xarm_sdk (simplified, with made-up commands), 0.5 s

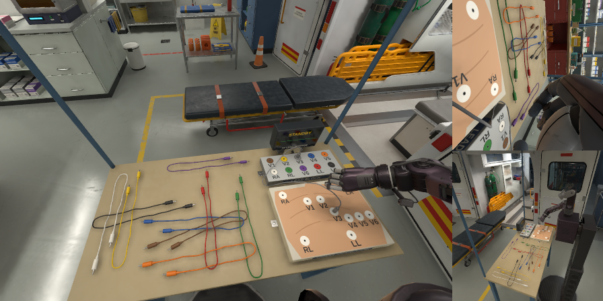R 389 -382 1007, 65 13 -75, -19 98 1, 18, tips 14 18 91, 14 61 92, 6 37 62, -8 34 55, -18 34 48. Base. Head -7 49. Camera 126 -13 1508, 65 -8 -76, -12 -99 0
arm.set_servo_cartesian([389.1, -382.3, 1007.0, 179.6, 41.2, -169.1])
arm.set_gripper_position(194)
arm.move_thumb(13.5, 18.0, 90.7)
arm.move_index(13.9, 61.2, 91.9)
arm.move_middle(5.6, 36.8, 61.9)
arm.move_ring(-8.5, 33.8, 54.7)
arm.move_little(-18.4, 33.6, 48.4)
base.move(0.0, 0.0, 0.0)
head.move(-6.8, 49.3)

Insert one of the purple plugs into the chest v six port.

arm.set_servo_cartesian([456.6, -345.1, 1026.6, 180.3, 41.3, -168.7])
arm.set_gripper_position(196)
arm.move_thumb(13.0, 17.5, 90.7)
arm.move_index(13.6, 61.2, 91.3)
arm.move_middle(5.7, 36.9, 62.1)
arm.move_ring(-8.4, 33.8, 55.3)
arm.move_little(-17.5, 33.5, 49.6)
